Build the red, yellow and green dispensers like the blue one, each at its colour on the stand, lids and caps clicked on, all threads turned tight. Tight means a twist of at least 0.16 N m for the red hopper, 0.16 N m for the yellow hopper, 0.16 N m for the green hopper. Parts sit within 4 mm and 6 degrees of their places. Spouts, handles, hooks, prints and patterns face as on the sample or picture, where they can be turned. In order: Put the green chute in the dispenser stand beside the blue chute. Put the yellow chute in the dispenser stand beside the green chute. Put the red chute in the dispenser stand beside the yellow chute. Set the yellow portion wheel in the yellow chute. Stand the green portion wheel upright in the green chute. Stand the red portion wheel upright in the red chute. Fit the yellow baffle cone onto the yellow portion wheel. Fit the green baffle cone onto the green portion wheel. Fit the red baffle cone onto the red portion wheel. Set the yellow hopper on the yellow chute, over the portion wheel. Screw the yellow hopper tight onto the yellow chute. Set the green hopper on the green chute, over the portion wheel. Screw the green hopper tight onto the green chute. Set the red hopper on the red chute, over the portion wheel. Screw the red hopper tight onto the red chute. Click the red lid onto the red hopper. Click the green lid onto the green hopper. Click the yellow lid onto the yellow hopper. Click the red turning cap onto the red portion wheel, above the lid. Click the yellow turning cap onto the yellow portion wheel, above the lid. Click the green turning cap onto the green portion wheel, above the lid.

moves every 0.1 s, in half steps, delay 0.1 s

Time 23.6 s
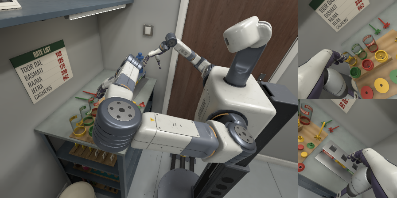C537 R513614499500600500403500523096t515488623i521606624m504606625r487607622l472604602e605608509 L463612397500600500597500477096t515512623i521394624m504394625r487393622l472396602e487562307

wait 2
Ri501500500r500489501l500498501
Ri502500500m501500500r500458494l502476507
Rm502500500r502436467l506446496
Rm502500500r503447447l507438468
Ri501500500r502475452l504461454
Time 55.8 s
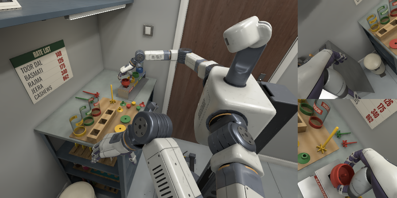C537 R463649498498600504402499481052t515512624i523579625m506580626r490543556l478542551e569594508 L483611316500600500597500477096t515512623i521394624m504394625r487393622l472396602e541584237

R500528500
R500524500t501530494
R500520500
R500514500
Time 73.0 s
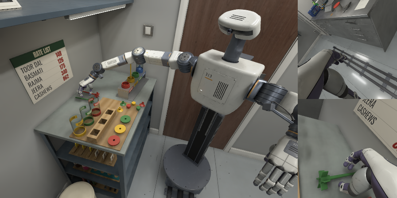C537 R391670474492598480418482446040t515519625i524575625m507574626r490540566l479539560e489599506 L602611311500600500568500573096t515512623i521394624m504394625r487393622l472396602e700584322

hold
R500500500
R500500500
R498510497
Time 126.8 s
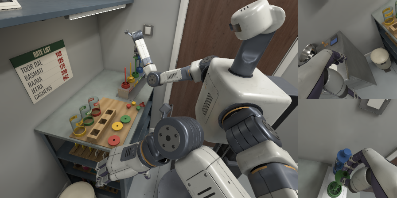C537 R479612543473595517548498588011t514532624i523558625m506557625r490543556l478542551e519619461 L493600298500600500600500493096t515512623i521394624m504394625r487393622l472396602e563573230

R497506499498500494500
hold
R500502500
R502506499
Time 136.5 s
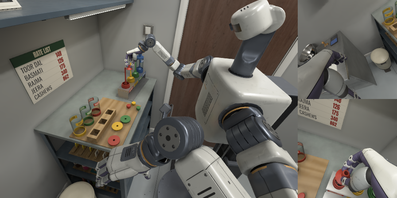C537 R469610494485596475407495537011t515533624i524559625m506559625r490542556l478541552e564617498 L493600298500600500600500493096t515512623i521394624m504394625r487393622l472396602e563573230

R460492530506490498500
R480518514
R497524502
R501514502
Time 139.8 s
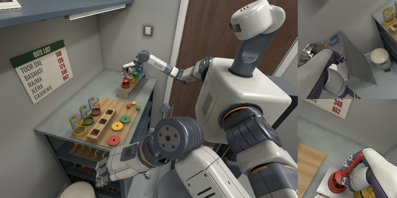C537 R464644499484597479406492533010t515534624i524559625m506559625r490543556l478541551e571629492 L493600298500600500600500493096t515512623i521394624m504394625r487393622l472396602e563573230

R500522500t500499500i500501500m500501500
R500512500t500497500i500503500m500503500
Rt500495500i500505500m500505500
Rt500490500i500511500m500511500r500499502l500499504
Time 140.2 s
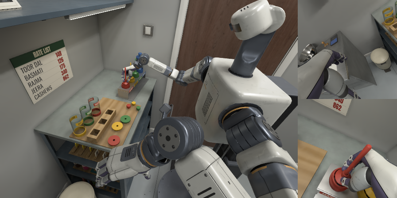C537 R464648499484597479406492533015t514531624i524561625m506561625r490543556l478541551e572630491 L493600298500600500600500493096t515512623i521394624m504394625r487393622l472396602e563573230

Rt501493500i500509500m500509500r500498506l500499503
Ri500505500m500505500r500499504l501498506
R499498498l501499503
R500482500r500498504
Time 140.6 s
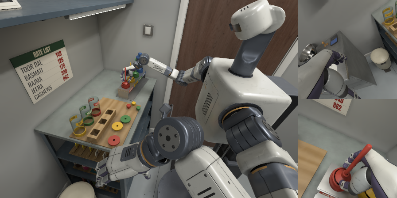C537 R464648499484597479406492533032t515524624i524570625m506570626r490541561l478540555e571630491 L493600298500600500600500493096t515512623i521394624m504394625r487393622l472396602e563573230

R500460500l500500502
R500436500
R500422500r500500502
R500416500l501500502
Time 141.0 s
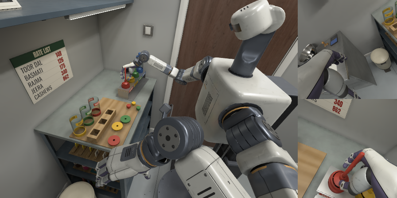C537 R464638499484597479406492533032t515523624i524570625m506570626r490539564l478539558e569626494 L493600298500600500600500493096t515512623i521394624m504394625r487393622l472396602e563573230

R499416498r500501501
R494416492500498500500r500501501
R488424479500496500500t500495500i500506500m500506500
R474448452503490501500t500483500i500518500m500518500
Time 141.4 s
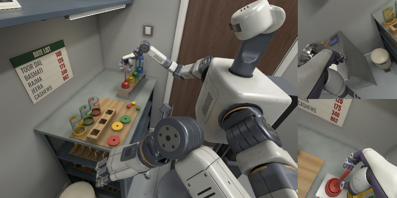C537 R463621497484597479406492532032t515523624i524570625m506570626r490540566l479539559e563619497 L493600298500600500600500493096t515512623i521394624m504394625r487393622l472396602e563573230

R460476423506484498500t500477500i500524500m500522500
R449502404506480498500t500481500m500518500
R446514401506478498500
R448524403506478498500
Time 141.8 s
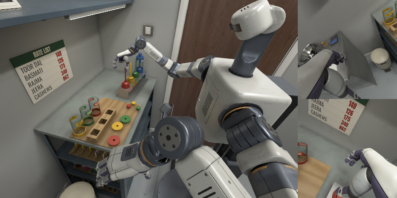C537 R455617481488597481403492521077t515501625i524593626m506592626r490540566l479539559e551619492 L493600298500600500600500493096t515512623i521394624m504394625r487393622l472396602e563573230

R448524403506478498500
R448524403507480500500
R448522400507480500500
R447522398507478500500
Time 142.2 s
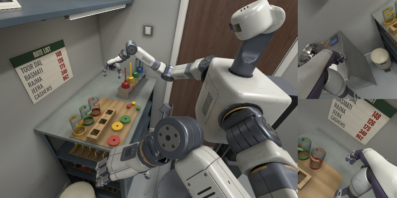C537 R444622461492599485400492505080t515499624i524594626m506594626r490540566l479539559e538620483 L493600298500600500600500493096t515512623i521394624m504394625r487393622l472396602e563573230

R446522401508478497500
R446524401508480497500
R449524401506480498500
R449524401507478500500
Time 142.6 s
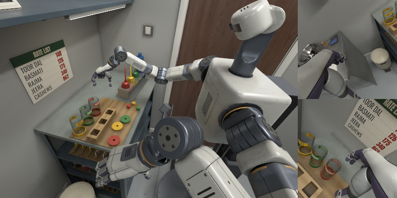C537 R433627440496599489401495489080t515499625i524594626m506594626r490540566l479539559e526620470 L493600298500600500600500493096t515512623i521394624m504394625r487393622l472396602e563573230

R448522400507478500500
R448524400507480500500
R446526401506480498500
R449528401506480498500
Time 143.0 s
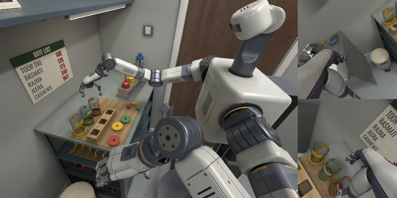C537 R422632419498600494404497473080t515499625i524595626m506594626r490540566l479539559e515616455 L493600298500600500600500493096t515512623i521394624m504394625r487393622l472396602e563573230

R449528401507480500500
R451528405507480500500
R455528417506482501500
R469532444503488501500
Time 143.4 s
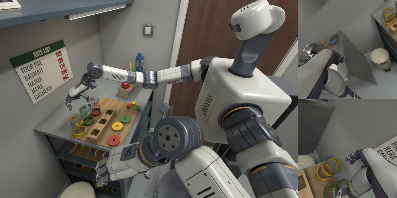C537 R412638399500600499409500459080t515499625i524595626m506594626r490540566l479539559e506608437 L493600298500600500600500493096t515512623i521394624m504394625r487393622l472396602e563573230

R486534473503494501500
R497522495
R501510502498500501500
R499500503
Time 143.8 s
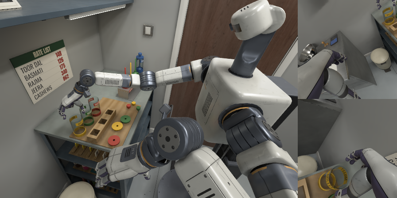C537 R409643394500600501411500455080t515499625i524595626m506594626r490540566l479539559e505608433 L493600298500600500600500493096t515512623i521394624m504394625r487393622l472396602e563573230

hold
hold
hold
hold
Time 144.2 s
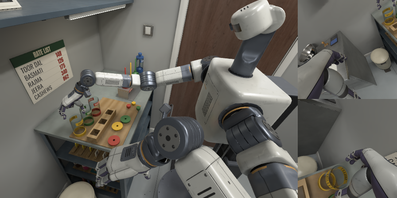C537 R409643394500600500410500455080t515499625i524595626m506594626r490540566l479539559e505608433 L493600298500600500600500493096t515512623i521394624m504394625r487393622l472396602e563573230

R502512499
R502524499
R502532499
R500532500t500504500i500496500m500496500
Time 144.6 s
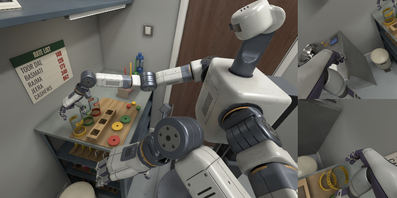C537 R409646394500600500410500455080t515499625i524595626m506594626r490540566l479539559e506609433 L493600298500600500600500493096t515512623i521394624m504394625r487393622l472396602e563573230

R500530500
R500524500t500504500i500496500m500496500
R500512500t500504500i500496500m500495500
R501506502t500504500i500496500
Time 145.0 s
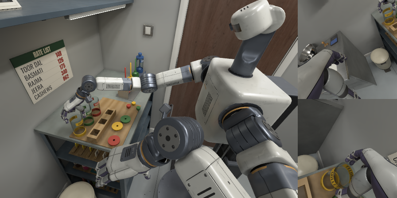C537 R409652394500600500410500455072t515503624i524590626m506590626r490540566l479539559e507611432 L493600298500600500600500493096t515512623i521394624m504394625r487393622l472396602e563573230

Rt500504500i500496500m500495500
Rt500504500i500495500m500495500
Rt500504500i500495500m500495500
Rt500499500i500495500m500500499
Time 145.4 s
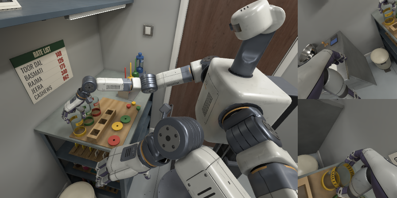C537 R409652394500600500410500455063t515507624i524585626m506585626r490540566l479539559e507611433 L493600298500600500600500493096t515512623i521394624m504394625r487393622l472396602e563573230

Rt500502500i500499500m500499499
R500498500t500510500i499497500m500496499r500500498l500500499
R500492500t500518499i499494500m500492499r500500497l500500497
R500482500t501519499i499492500m500491499
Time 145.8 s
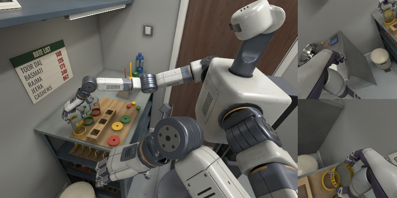C537 R409652394500600500410500455061t515508625i524584626m506584625r490540565l479539558e507611433 L493600298500600500600500493096t515512623i521394624m504394625r487393622l472396602e563573230

R500472500i499491499m500490498r500500497
R500468500t501518498r500500497l501501498
R499472498l501501498
R499478498m500490499r500500497l501501498
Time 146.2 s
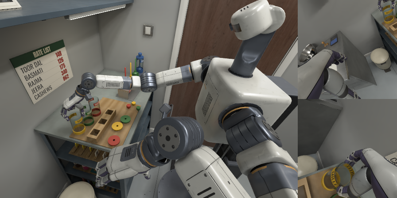C537 R409646394500600500410500456060t515509625i524583625m506584625r490540561l479540555e506609433 L493600298500600500600500493096t515512623i521394624m504394625r487393622l472396602e563573230

Rl500500498
R500496500r500501497l500500498
hold
Rr500501498l500501498
R503498501
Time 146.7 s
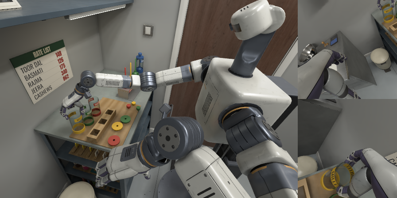C537 R409644394500600500410500455060t515509624i524583625m506584625r490541558l479540553e506609433 L493600298500600500600500493096t515512623i521394624m504394625r487393622l472396602e563573230

R513486501r500501498
R527472504
R545452505
R559436508r499502499l500501499
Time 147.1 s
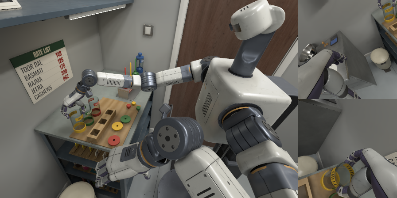C537 R412641394500600500410500456060t515509624i524583625m506584625r490542556l478541552e508612438 L493600298500600500600500493096t515512623i521394624m504394625r487393622l472396602e563573230

R569426508502502499500
R574420509
R576418508
R576418508499502498500
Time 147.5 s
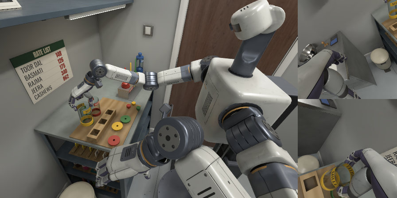C537 R427625396499600501410500456060t515509624i524583625m506584625r490543556l478542551e511614447 L493600298500600500600500493096t515512623i521394624m504394625r487393622l472396602e563573230

R574418509
R574420512e500482529
R575418514e498476528
R574422522501502497500e499472530
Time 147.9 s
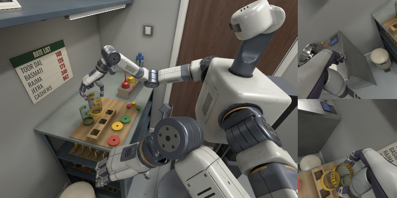C537 R442609398499600500410499457060t515509624i524583625m506584625r490543556l478542551e511611453 L493600298500600500600500493096t515512623i521394624m504394625r487393622l472396602e563573230

R567426541e504458555
R556438564e518444587
R543456587e534444603
R530470601499502498500e546462595
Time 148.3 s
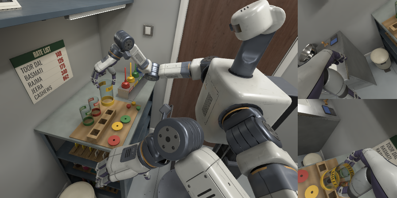C537 R455595408499600501409500458060t515509624i524583625m506584625r490543556l478542551e515602469 L493600298500600500600500493096t515512623i521394624m504394625r487393622l472396602e563573230

R520484607
R513486607
R512490609
R512490609502502499500
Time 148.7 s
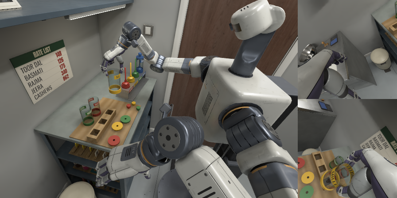C537 R460591430500600500409500459060t515509624i524583625m506584625r490543556l478542551e525599483 L493600298500600500600500493096t515512623i521394624m504394625r487393622l472396602e563573230

R513490610
R514490609500502500500
R514492609500502500500
R512490606
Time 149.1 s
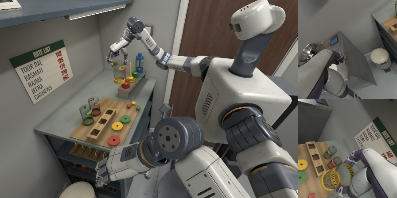C537 R462589453500600501408500460060t515509624i524583625m506584625r490543556l478542551e536598493 L493600298500600500600500493096t515512623i521394624m504394625r487393622l472396602e563573230

R512490609502502499500
R513490607
R513490607
R514490609500502500500
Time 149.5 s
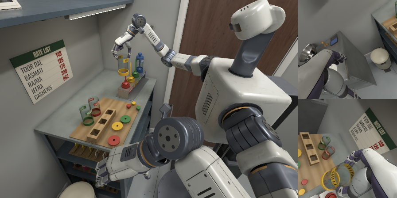C537 R465587476501600501408501461060t515509624i524583625m506584625r490543556l478542551e544595499 L493600298500600500600500493096t515512623i521394624m504394625r487393622l472396602e563573230

R514490609
R512490606
R512490609503502501500
R512492606
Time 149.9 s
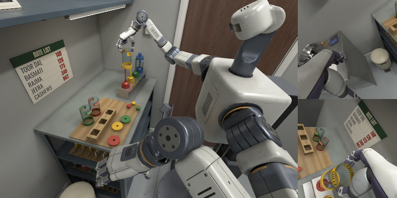C537 R468585499501600501408501462060t515509624i524583625m506584625r490543556l478542551e548590502 L493600298500600500600500493096t515512623i521394624m504394625r487393622l472396602e563573230

R513492603
R511496590500502500500
R506508559
R503522529
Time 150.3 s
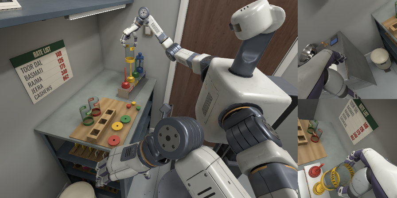C537 R470585519500600501407501463060t515509624i524583625m506584625r490543556l478542551e548586503 L493600298500600500600500493096t515512623i521394624m504394625r487393622l472396602e563573230

R500518507
hold
R502498499
hold
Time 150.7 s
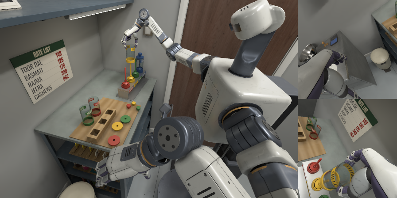C537 R470587521501600501407501463060t515509624i524583625m506584625r490543556l478542551e550587503 L493600298500600500600500493096t515512623i521394624m504394625r487393622l472396602e563573230

R500502500
R500516500
R500534500501500502500
R501556502
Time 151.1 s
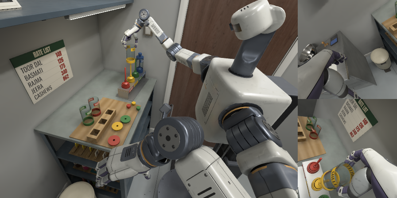C537 R470590521500600501407501463060t515509624i524583625m506584625r490543556l478542551e551589504 L493600298500600500600500493096t515512623i521394624m504394625r487393622l472396602e563573230

R501572502
R500582500
R500586500
R500584500
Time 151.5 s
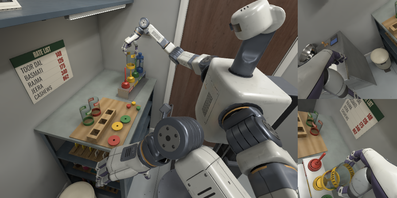C537 R470605521500600502407500463060t515509624i524583625m506584625r490543556l478542551e558596505 L493600298500600500600500493096t515512623i521394624m504394625r487393622l472396602e563573230

R500576500e529522504
R500562500
R502542499
R502520499
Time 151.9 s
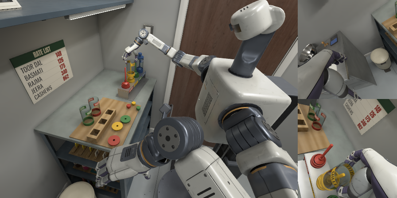C537 R471620521500600502407501463060t515509624i524583625m506584625r490543556l478542551e563600505 L493600298500600500600500493096t515512623i521394624m504394625r487393622l472396602e563573230

hold
hold
hold
hold
R499508498
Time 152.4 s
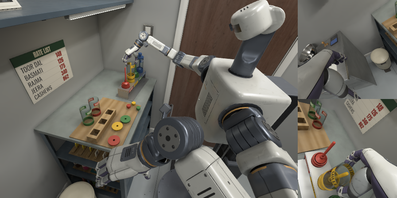C537 R471621521500600502407500463060t515509624i524583625m506584625r490543556l478542551e563600505 L493600298500600500600500493096t515512623i521394624m504394625r487393622l472396602e563573230

R499514498
R499512498
R500504500500498500500
R500508500
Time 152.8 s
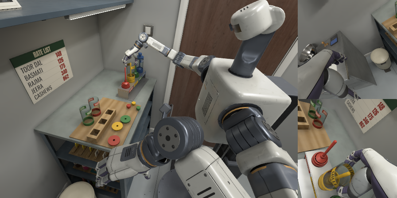C537 R470623521500600502407500463060t515509624i524583625m506584625r490543556l478542551e564601505 L493600298500600500600500493096t515512623i521394624m504394625r487393622l472396602e563573230

R500514500
R500518500
R500516500
R500510500
